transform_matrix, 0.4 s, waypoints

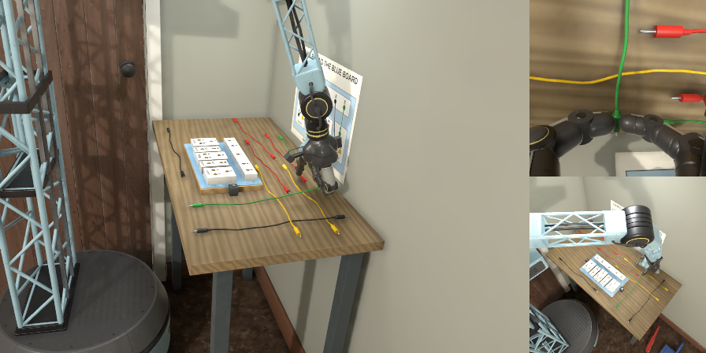R 739 -279 28, 25 10 -96, -10 99 8, 3, tips 0 -15 158, 30 108 170, 0 12 160, -30 102 173. Camera 265 -1342 616, 24 86 -44, 97 -23 8
matrix: -0.963 -0.095 0.250 0.739 -0.073 0.993 0.097 -0.279 -0.258 0.075 -0.963 0.028; gripper: 0.003; thumb: 0.000 -0.015 0.158; index: 0.030 0.108 0.170; middle: 0.000 0.012 0.160; ring: -0.030 0.102 0.173

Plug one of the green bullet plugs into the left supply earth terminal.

matrix: -0.964 -0.086 0.251 0.736 -0.064 0.993 0.094 -0.280 -0.258 0.075 -0.963 0.028; gripper: 0.000; thumb: 0.000 -0.009 0.155; index: 0.030 0.100 0.174; middle: 0.000 0.001 0.154; ring: -0.030 0.096 0.176
